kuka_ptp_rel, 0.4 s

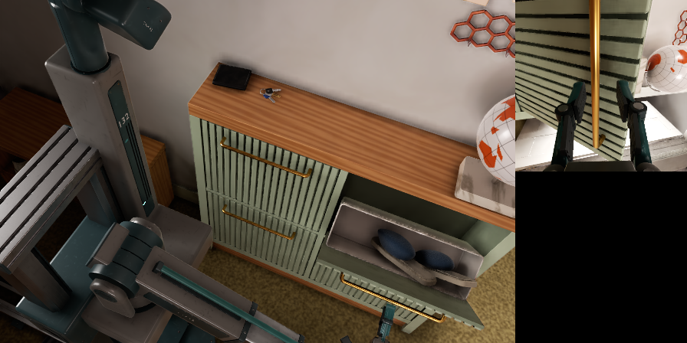R joints -3 62 133 133 101 -95 -31, 680 258 815, -5 98 21, -6 -22 97, 38. Torso joints 613. Base. Camera 441 -276 2031, -19 55 -81, 92 40 5

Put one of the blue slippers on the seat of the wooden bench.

PTP_REL {A1 0.63, A2 6.76, A3 -1.5, A4 -1.5, A5 -13.37, A6 -1.71, A7 -3.69}
GRIP(54.8)
